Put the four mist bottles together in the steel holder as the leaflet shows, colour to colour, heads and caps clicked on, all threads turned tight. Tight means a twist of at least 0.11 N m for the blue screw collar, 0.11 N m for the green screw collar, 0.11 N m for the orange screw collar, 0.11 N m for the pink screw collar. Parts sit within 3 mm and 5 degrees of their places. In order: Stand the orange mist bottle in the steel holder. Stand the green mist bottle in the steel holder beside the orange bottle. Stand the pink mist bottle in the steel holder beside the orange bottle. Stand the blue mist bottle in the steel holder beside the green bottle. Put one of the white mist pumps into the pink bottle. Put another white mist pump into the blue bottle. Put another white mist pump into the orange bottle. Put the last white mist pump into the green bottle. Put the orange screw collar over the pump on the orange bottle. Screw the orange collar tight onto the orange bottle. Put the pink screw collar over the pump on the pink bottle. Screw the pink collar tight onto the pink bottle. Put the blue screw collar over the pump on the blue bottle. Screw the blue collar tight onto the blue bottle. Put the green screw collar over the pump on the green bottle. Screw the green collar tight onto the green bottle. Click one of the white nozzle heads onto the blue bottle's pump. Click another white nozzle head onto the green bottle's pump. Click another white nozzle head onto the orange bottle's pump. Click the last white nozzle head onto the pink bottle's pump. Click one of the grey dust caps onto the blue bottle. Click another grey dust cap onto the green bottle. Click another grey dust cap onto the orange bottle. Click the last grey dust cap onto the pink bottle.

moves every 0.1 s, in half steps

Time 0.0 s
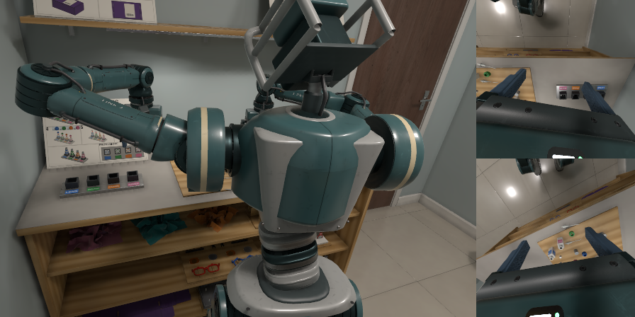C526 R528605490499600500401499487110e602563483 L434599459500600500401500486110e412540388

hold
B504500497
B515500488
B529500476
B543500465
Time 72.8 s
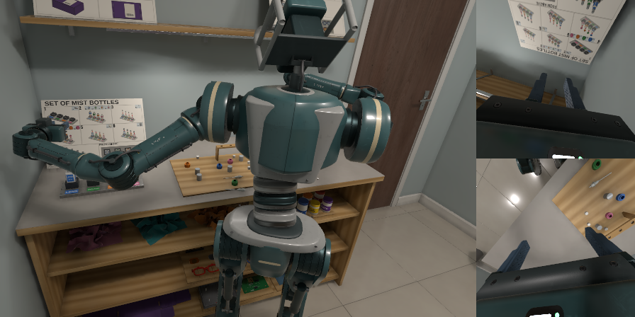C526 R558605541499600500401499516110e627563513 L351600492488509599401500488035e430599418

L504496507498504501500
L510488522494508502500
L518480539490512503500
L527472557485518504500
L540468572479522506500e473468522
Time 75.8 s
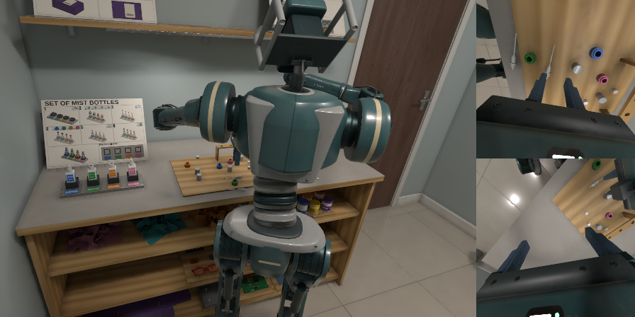C526 R558605541499600500401499516110e627563513 L511647532498600500482500598035e438594512

L537502476501506496500e520522507
L521502486
L509502494499502498500
hold
hold
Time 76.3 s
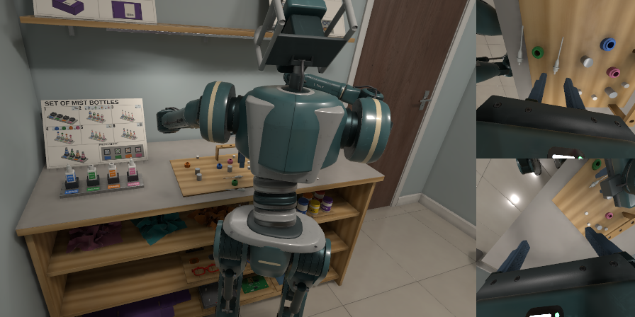C526 R558605541499600500401499516110e627563513 L515647530500600500484500599035e442597514

L500516500
L500532500
L500534500
L500526500
L500518500
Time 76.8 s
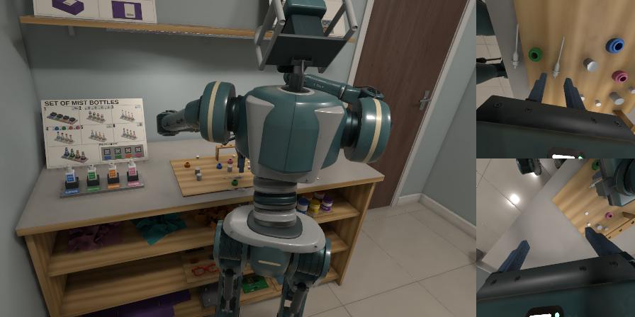C526 R558605541499600500401499516110e627563513 L515654530500600500484500599035e442599512

L500510500
L500504500
hold
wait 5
L502520501
L502540501500500500494
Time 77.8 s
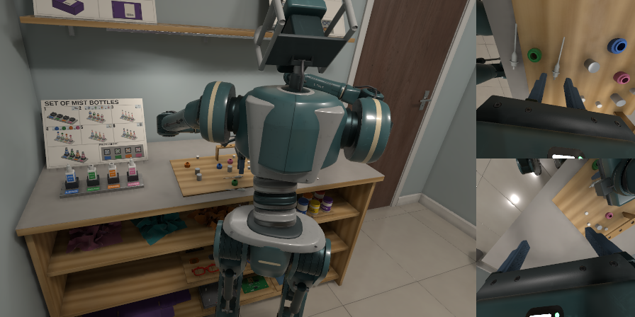C526 R558605541499600500401499516110e627563513 L515656530500600500484500599035e442600512

L502544499
L502534499
L502518499
L501506502
hold
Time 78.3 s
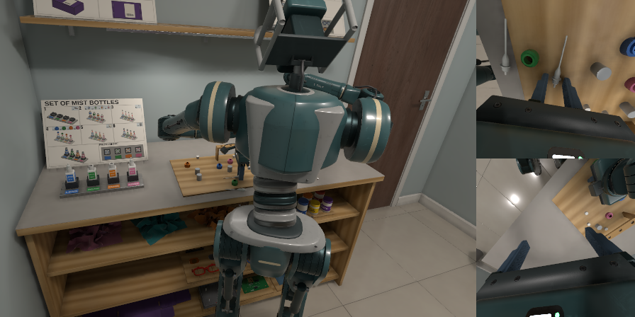C526 R558605541499600500401499516110e627563513 L516663530500600500484500599029e443603511

L500500500500500500485
hold
hold
hold
hold
hold
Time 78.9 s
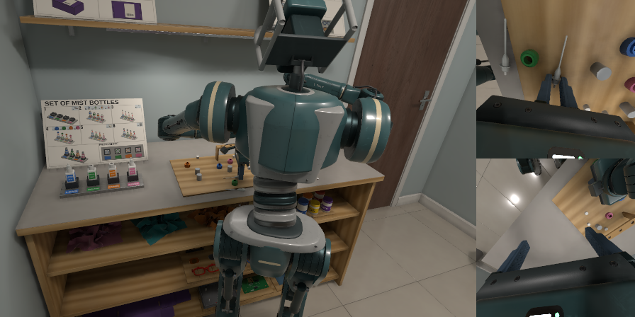C526 R558605541499600500401499516110e627563513 L516663530500600500485500599017e443603511

L480482503503494503500
L458464507506484507500
L428458511511470510500
L403462515516458514500
L385462518521448517500
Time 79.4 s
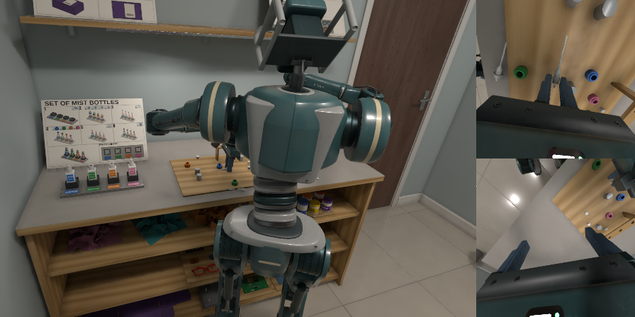C526 R558605541499600500401499516110e627563513 L499654532491599508461489591017e434596506

L379462520524444519500
L373462521527444518500
L375464519531446515500
L376466516532448512500
L378466518534450510500
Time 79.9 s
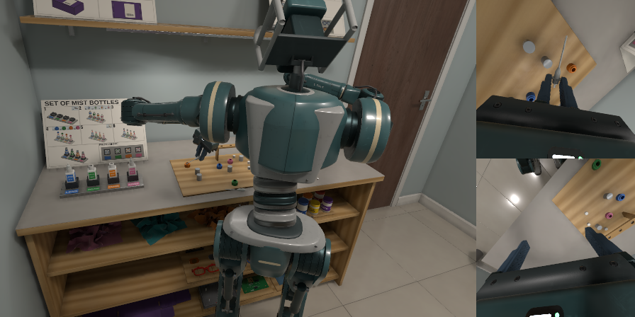C526 R558605541499600500401499516110e627563513 L465645537470592524426461555017e418582490

L382466515535452507500
L380466515537452507500
L383468512536454505500
L383468512538456504500
L385468512542458501500
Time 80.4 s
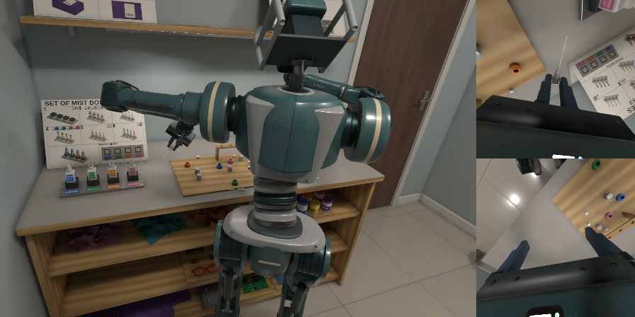C526 R558605541499600500401499517110e627563513 L434636540452579538415447505017e411565472

L387468509542460501500e495450443
L388466501543464499500
L394466489543466497500
L402466472543468497500
L408464458545468496500
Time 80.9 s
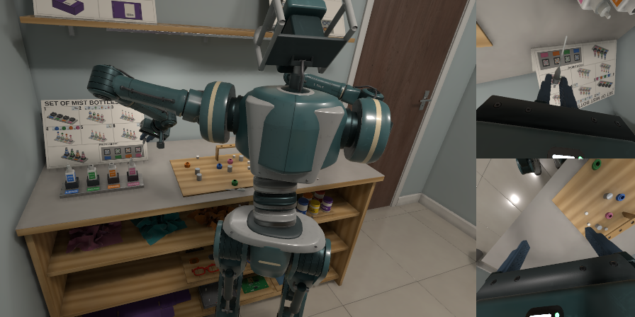C526 R558605541499600500401499517110e627563513 L406627536439563548421455458017e412550456

L415464444547470496500
L423464436546472494500
L432462429548474494500e525480413
L443464426546476494500
L465474422544480495500
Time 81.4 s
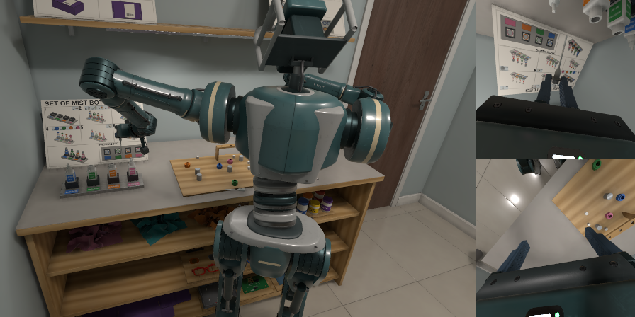C526 R558605541499600500401499516110e627563513 L388617518429544555433484427017e418543435

L485488429538484494500
L499508457528490495500
L501524481516494498500
L499524496508498498500
L498516501504498499500
